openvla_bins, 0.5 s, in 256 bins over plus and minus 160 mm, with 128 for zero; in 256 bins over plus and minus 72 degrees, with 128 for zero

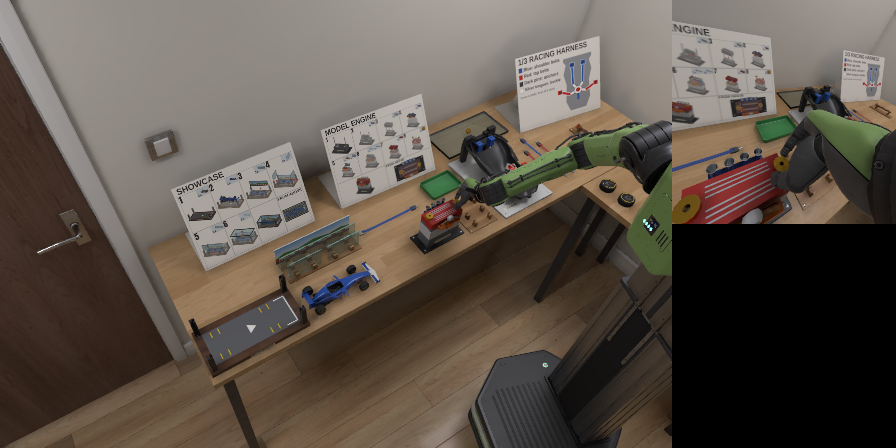R 404 -76 1748, -35 52 78, 24 -75 62, 15, tips 16 26 124, 15 68 126, 7 44 67, -10 41 60. Base. Camera 1447, 0 -64 -77

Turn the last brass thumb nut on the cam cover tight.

127 128 129 131 75 46 34 127 132 128 127 125 127 128 128 134 128 127 132 128 128 128
